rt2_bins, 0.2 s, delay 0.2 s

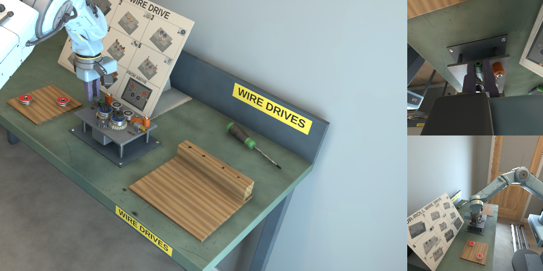R 640 233 78, 0 -7 -100, 100 0 0, 12. Base. Camera -4 -544 707, 68 44 -59, 62 -78 14

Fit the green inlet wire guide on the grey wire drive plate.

0 127 128 128 128 128 128 158 128 128 128
